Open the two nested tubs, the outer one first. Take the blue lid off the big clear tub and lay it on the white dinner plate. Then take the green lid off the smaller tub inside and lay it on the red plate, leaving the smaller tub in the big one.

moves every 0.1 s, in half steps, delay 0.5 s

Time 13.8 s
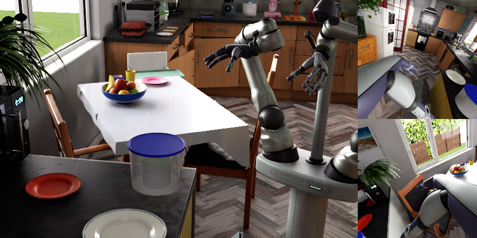C521 R544628750433556451436491576106t516488636i528615637m506616638r482616634 L612626687426564477471500596106t517512636i528385637m506384638r482384634

hold
Lt500502500i500497499m500499500
Lt500509497i501489495m500493497r500497499
Lt499518491i502479487m500488492r499492495
Lt501523484i503476481m500479485r498482488
Lt501521484i502481482m500479484r497476482
Lt502512489m500487488r498482485
Lt498505494m500492492r499491492
Lt498502497i500499498m500495494r499494494
Lt499501498
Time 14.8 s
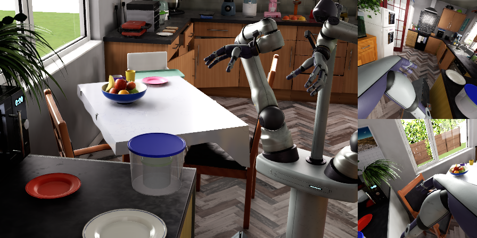C521 R544628750433556451436491576106t516488636i528615637m505616638r482616634 L612626687426564477471500596106t516524630i530370630m505376633r482379631

Ri500501500
Rt500495498i501508497m500503498r500501499
Rt497485492i502516491m500513492r499508496
Rt500477486i503524483m500519488r498517489
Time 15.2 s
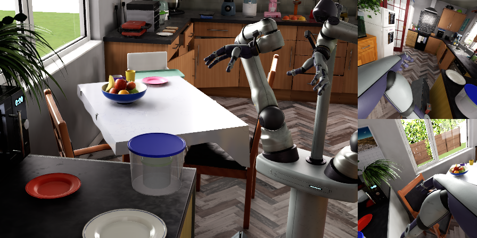C521 R544628750433556451436491576106t516488636i528615637m506616638r482616634 L612626687426564477471500596106t517540617i532356615m505358618r480358615

Rt501477483i503521482m500524481r497525482
Rt499485487m500516486r498518485
Rt501493492i501507492m500510490r498514487
Rm500505495
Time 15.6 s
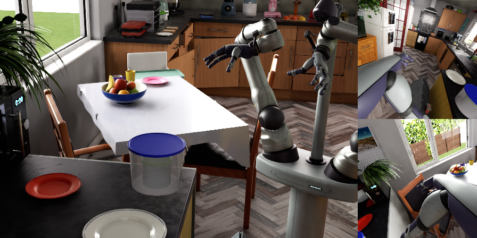C521 R544628750433556451436491576106t517486635i529619636m506617637r482616633 L612626687426564477471500596106t517541615i532356614m505355615r479354611

hold
hold
R493506496504500508500t500502501i499495505m500496504r501495505 L490508494494500500500t500498501i500504504m500504504r501505504
R485514490507502516500t500507506i499489510m500490510r501489510 L476518488487498503500t500493506i499509509m500509509r501511510
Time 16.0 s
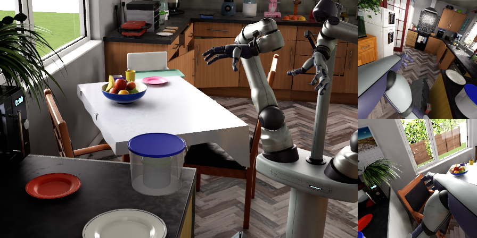C521 R544628750433556451436491576106t516461618i532642617m505642618r480641616 L612626687426564477471500596106t517541615i532356614m505355615r479354611

R476520485508504525500t499510509i498487511m500488511r501487511 L457530480479496503500t500490510i499511511m500511511r501513511
R472524484510504532500t500512510i498487511m500488511r501487510 L444540471473496504500t500488510i499511510m500511510r501512510
R467528480513504534500t500511508i499488509m500487509r501488509 L430550465469498506500t500489508i499511509m500511509
R467532477513502534500t500509506i499488509m500487509r501489508 L424554460468502510500t500492505i499506504m500505504r500504504
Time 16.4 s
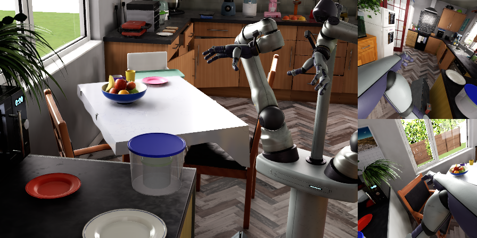C521 R543628750433556451436490576106t517459616i532645615m505646615r479646611 L612626687426564477471501596106t517541615i532356614m505355615r479354611

R461534478511500533500t500507504i499487508m500487508r501489507 L420556459471506510500r500504503
R455536476510496535500i499487506m500488506r501489506 L419556456474510509500t500499500i500505502m500502500
R445540472509490533500t500503501i499485503m500488503r501489504 L418556455477514512500t500507495i500501501m500502501
R438542469506484531500t500503502i499488501m500488501r501490502 L418554455484518513500t500502498i500501501
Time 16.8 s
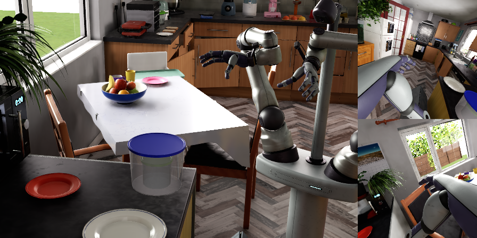C521 R537632747422544456442472576106t516470625i530630628m506632628r481631624 L602633682425557465469516594106t517530625i530368626m505367627r481368623

R431542463498478524500t500507504i499490500m500488500r501489500 L416554453491522514500t500499501m500501501
R428540461491472516500t500508504i499489500m500488500r501488500 L419554453496524515500
R429538464485468508500t500511504i499487500m500488500r501488500 L418552452501526517500t500493503i500504502m500503501
R436536467482468503500t500511502i499488500m500488500r501488500 L419552450506528518500t500484505i499511504m500506502
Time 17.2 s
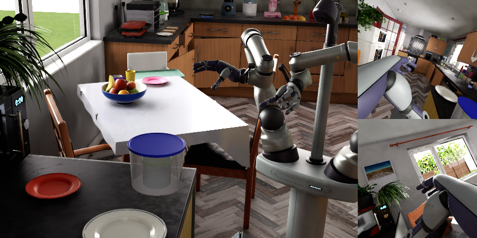C521 R528639741413526457450451572106t517479631i528614637m505616637r482617633 L584645672420543459472533590106t517524629i530375630m506372630r481373627

R443534468483468499500t500509501i499488500m500488500r501488500 L419548450511530517500t500501500i500499500m500499500
R450536469484468494500t500510500i499488500m500488500r501488500 L419546453516530516500t500505498
R456538471485470490500t500512500i499490500m500488500r501488500 L424542454517530514500m500496499
R459536474485470487500t500513500i500495500m500495500r501494500 L425540455518530513500t500503499
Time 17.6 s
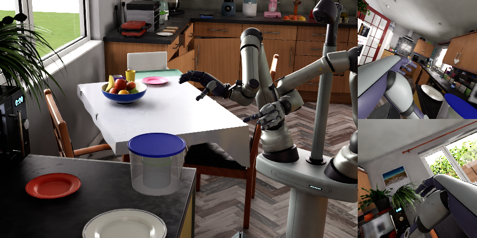C521 R513647733420511441446445564097t517487635i527599638m506601638r484603634 L565657663410532472484537592106t517524629i530374631m506373631r481373627

R462532473483470486500t500513500i500497500m500496500r500495500 L428536458518528513500
R463530472484470484500t500513500i500499500m500498500r500497500 L427534457519528511500
R465528470486470486500t500513500 L425532458519530508500
R463524472486472486500t500504500i500497500m500498500 L424530460519530505500
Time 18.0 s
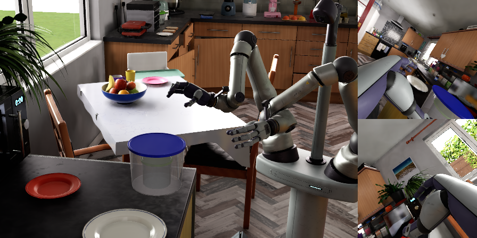C521 R502656725437504422430454554069t517499637i525584638m505586638r485588634 L547667654403523496502527596106t517522630i529375632m505374631r481373627

R462522471486472483500t501514498i499491498m500495499r500499500 L425528458517528501500
R466520469486472483500t500503500i500501500m500501500 L431524461516526500500
R467522467489470483500t500507499i500499499m500499499 L445518469513520497500
R466522466490470481500t499497501i500505501m500503501 L463512479507512498500
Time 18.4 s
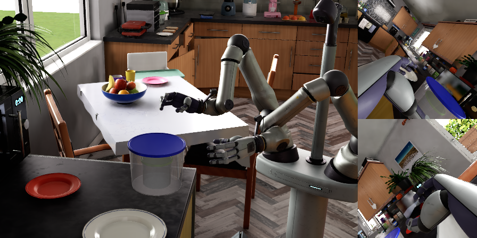C521 R495663718457500410414469541048t517515637i525580638m506580638r485581634 L531675646403514521523514596106t517523630i530374631m506373631r481373627

R467520467493470481500 L481502489503504500500
R470520464494470482500
R470518464497470482500
R469518459500470482500 L500498500
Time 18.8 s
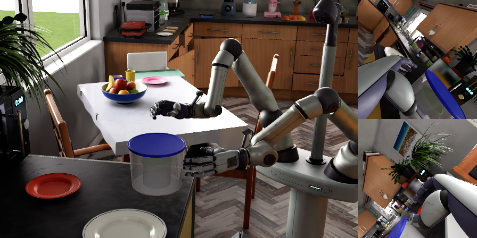C521 R488668710478494403404484523035t517525636i525576637m505578637r486580634 L516681639410510542543502590106t517523630i530374631m506373631r481373627

R471516457503470481500
R472516453505470481500
R472514453511472483500
R476512451516474484500
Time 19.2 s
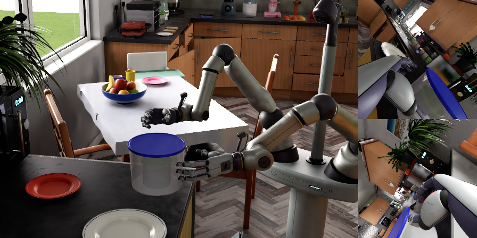C521 R482673703500490401400499500040t517523637i525579638m505580638r486580634 L512683637412510546546500589106t517523630i530374631m506373631r481373627

R479510459515480489500
R486506470511486493500
R493500484505494497500
hold
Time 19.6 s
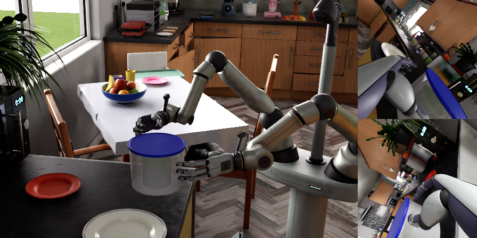C521 R477677693522491403404514477040t516523637i525579638m505580638r486580634 L512682637412510545546500589106t517523630i530374631m505373631r481373627

hold
hold
R500500500
hold
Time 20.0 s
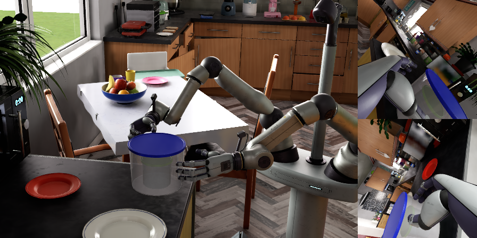C521 R474679685535498406409524465040t516523637i525579638m505580638r486580634 L512682637411510545546500589106t517523630i530374631m505373631r481373627

R502500494 L492500504
R507502485 L480502512
R512504473 L469506518
R513504466 L462506520
R514502465 L461504522
R512502471 L465504520
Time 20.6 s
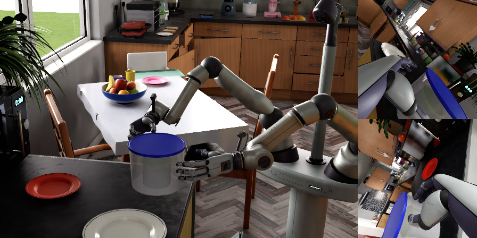C521 R474679685535498406409524466040t516523637i525579638m506580638r486580634 L512682637412510545546500589106t517523630i530374631m506373631r481373627

R511502478 L473504517
R507502485 L484502513
R509500486 L490502512
R509500486m500501500 L491502516i500504502
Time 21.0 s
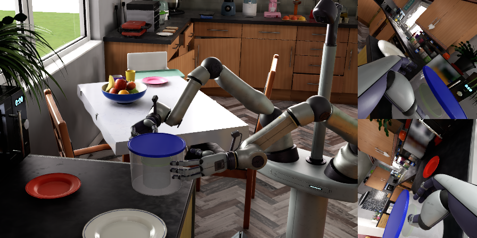C521 R476680680535498406409524466040t516523637i525579638m505580638r486580634 L506683640412510546546500589106t517523630i530374631m506373631r481373627

R509500486 L491500516498504499500i499507503m500503501
Rm500502501 Li499509504m500505502
Ri500501500m500502502 Li499511504m500507502
Li499512505
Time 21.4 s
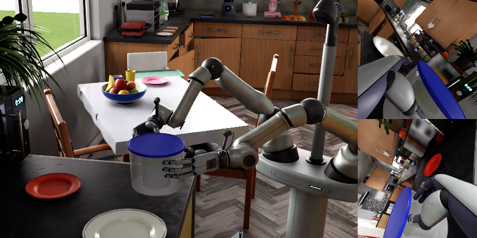C521 R478680676534498406409524466040t516523637i525579638m505579638r486580634 L501684643411510545545500589106t517523630i530370629m506372631r481373627

Rt500501500m500503502 Li499513505m500508503
R509500486500492497500m500503503 L493500518i499514506m500508503
R513500482501488496500 L487502525t500500499i499510504m500506501r500502501
R515500479501488493500 L486502530t500496501i499509504m500505501r500505503
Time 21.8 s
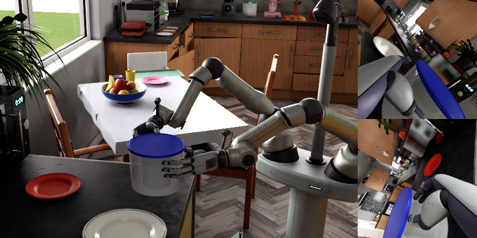C521 R478680675533499406409524467040t516523637i525579638m506579636r486580634 L500684644411510544544500590106t517524630i530368628m505369630r481373627

R515500479502490488500m500504503 Li499509504m500505501r500501500
R515500479503492487500 Lr500502501
R514500480503494487500m500505504 L487502525i499510505r500503501
R514498480502494486500t502500500 Lr500503501
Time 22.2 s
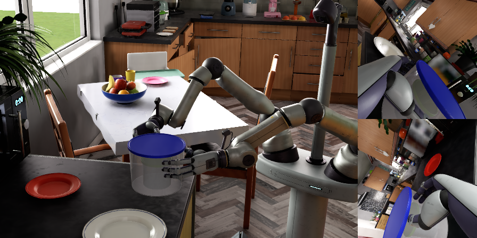C521 R478680675534499406409525467040t516523637i525580638m505579636r486580634 L500684644410510543544500590106t517524630i530369628m506370630r481373627

R515500482502494486500t504501500
R517498480502494486500
R517498480502492486500t506500500 L488504524r500503501
R517496480502492486500t507500500m500501503
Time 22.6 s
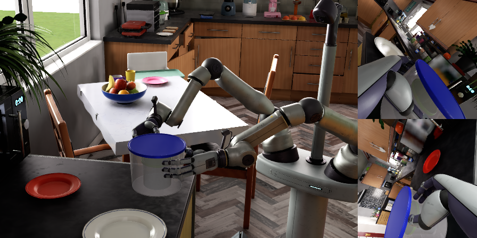C521 R478680675537499407412531465040t515523637i525580638m505579637r486580634 L500684644410510542543500590106t517522629i531366626m506367628r481371626

R517496480501494483500t508500501 Lr500502501
R517496480499494486500t509500501m500499502
Rm500498502
Rt500500499m500497501
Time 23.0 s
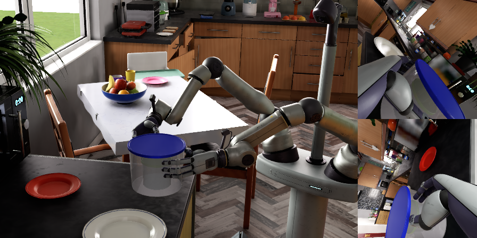C521 R477680675536499407415540467041t513523637i525580638m505582638r486580634 L500684644410510542543500590106t517521630i531365626m506366628r481371626

Rt496500500m500496501
hold
R513496485m500495501 L490502518t500499501i499506503m500504502r500501501
R506498492t499500500m500494500 L498500506t500499500i500499500m500499500r500500499
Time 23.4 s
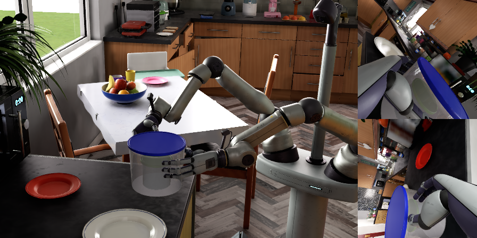C521 R477679675536499407418548468042t518523637i525580638m505584639r486580634 L500684644410510542543500590106t517521630i531365625m505366628r481370626

R499500502496492499500t500505500i500495500m500492499r500495500 L501500496494510498500t500501499i500499499m500499499r500499499
R493502515496494502500 L502502488484510497500
R486502532496496507500t500501500i500499500m500497499 L505504481475508495500
R481500544496498515500t500507498i500497499m500497499 L508504478470508493500m500501500
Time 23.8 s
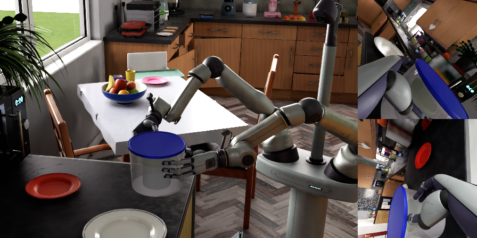C521 R477679675536499407419549468042t517523637i525580638m505583639r486580634 L500684644410510543543500590106t517522630i531365625m505366628r481370626

R481498544496498520500t500501500i500499500m500499500 L507504480468510491500t500503499i500503501m500502501r500499499
R486496535497498529500 L505506478465510492500t500504498i500504502m500503501
R494496523495498535500m500501500 L505508481470508493500i499505502m500503501
R501496511493498536500 L504506485475506495500i500504502
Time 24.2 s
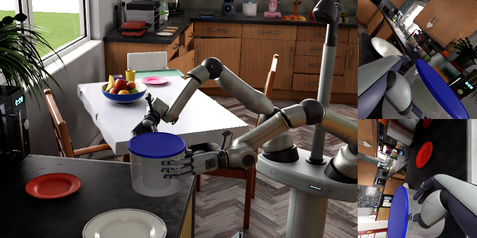C521 R477679676539498408419548465033t517527637i525576638m506576638r486577634 L500684643412514546547504588106t517522629i531363625m506365627r481370625

R503494503493498536500 L503502490484502497500t500502499r500501500
R504494501495498537500
R504496501496498536500 L500500500
R506496500495498535500
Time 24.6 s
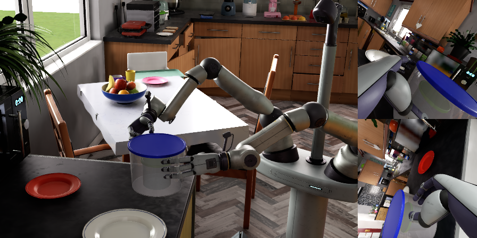C521 R473679685540502408414534463029t517529637i525575638m506574638r486575634 L502686638417530546553522582106t517525628i531366625m505367628r481369624

R506494500493498536500
R504494501493498536500
R506496500496498536500
R506496500496498536500
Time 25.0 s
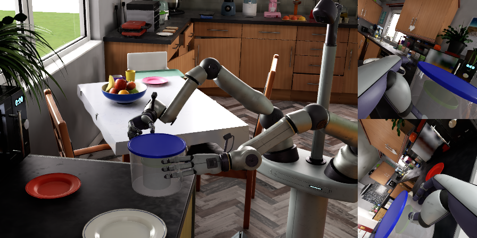C521 R474678686540509409408507460030t517528637i525575638m505575638r486575634 L502687636419538544556531577106t517527627i530370627m505369628r481369624

R506494500493498536500
R504494501493498536500
R506494502495498537500
R506496502495498537500
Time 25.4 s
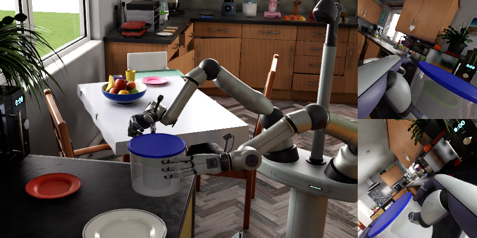C521 R475677686538516409411480460030t517528637i525575638m505575638r486575634 L502687636418538544556530577106t517527627i530370627m505369628r481369624

R506496500493498536500
R506496500495498535500
R506494500496496536500
R507494501496496536500
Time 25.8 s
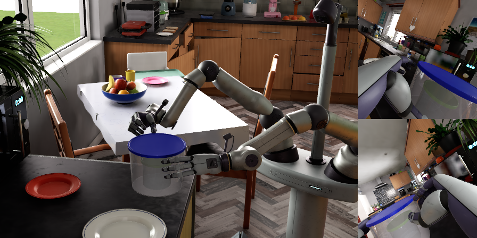C521 R476677686534522409420455460030t517528637i525575638m506575638r486575634 L502687636418538544556530577106t517527627i530370627m506369628r481369624

R507496501493498536500
R507496501493498536500
R504496501493498536500
R504496501495498537500
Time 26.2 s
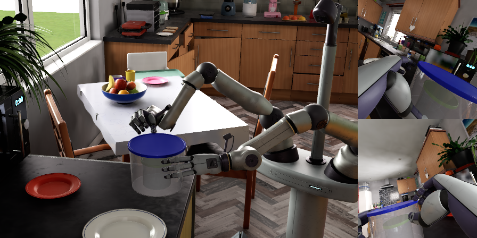C521 R477676687528527408437433461030t517528637i525575638m506575638r486575634 L502687636418538544556530577106t517527627i530370627m505369628r481369624

R506498500496498536500
R507496501495498535500
R508496496495496535500
R507496488495498535500
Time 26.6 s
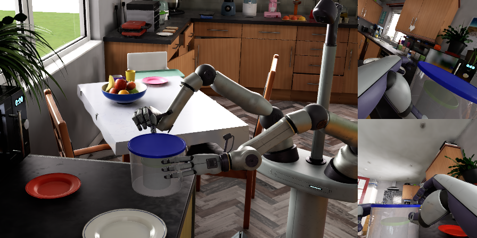C521 R478675687522530407458417463030t517528637i525575638m505575638r486575634 L502687636418538544556530577106t517527627i530370627m506369628r481369624

R508498475495498527500 L500496500496502499500
R508498462498498514500 L501490498490504497500
R506500455 L503484497485504496500
R506498458 L504480495483504496500
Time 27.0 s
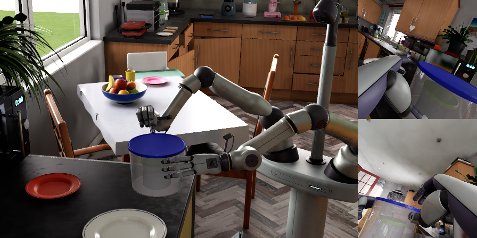C521 R479674687514532406484407466030t517528637i525575638m505575638r486575634 L502687636418538544556530577106t517527627i530370627m505369628r481370624

R504498470 L500482500484504497500
R502490486 L499486507491502498500
R498486499 L496492517
R499484502 L495494519
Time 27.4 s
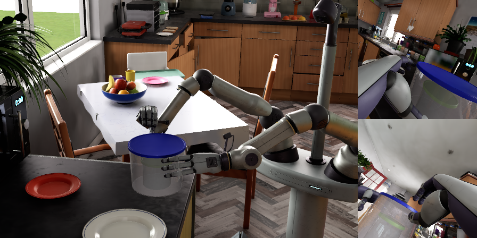C521 R480673682509531405503405469030t517528637i525575638m506575638r486575634 L502687636420541543557532575106t517527627i530370627m505369628r481369624

R500490500 L496498517
L497498516
L497500513
hold
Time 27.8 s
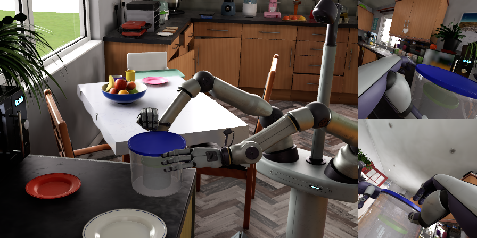C521 R481673675510531406503405469030t517528637i525575638m505575638r486575634 L503683636422547541560539570106t517527627i530370627m505369628r481369624

hold
L499500502
Lm500501501
R500502500t500506500i500495500m500495500r500495500 L505500494
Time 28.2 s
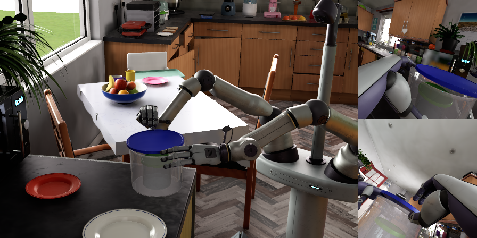C521 R481670675510531406503405469030t517528637i525575638m505575638r486575634 L502682640422547541560539570106t517527627i530370627m505369628r481369624

R500504500 L515498482m500502501
R502506501t500506500i500495500m500495500r500495500 L529496469500498500500m500501500
R502506501t500505500i500495500m500495500r500495500 L541492461502496501500
Rt500505500i500495500m500495500r500495500 L557490459504490501500t500505497i500497497m500495496r500496497
R500502500t500505500i500495500m500495500r500495500 L575486464508482499500
